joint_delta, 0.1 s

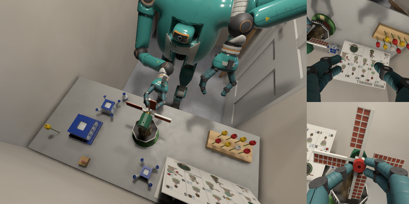R joints 33 7 -39 108 -50 -61 131, 562 -26 209, 100 0 1, -1 -96 28, 20, tips 0 -18 146, 12 21 147, -12 18 146. L joints 146 73 -120 124 89 -61 1, 473 201 333, 55 6 -83, -23 97 -9, 63, tips 0 41 145, 12 -40 147, -12 -40 147. Torso joints 480. Base. Camera 850 64 832, -44 -13 -89, -34 94 3

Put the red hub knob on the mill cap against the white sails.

R546557444504524439284511t500493499i500504500m500506500 L500500500500500500500501t500500500i500500500m500500500 B500500500
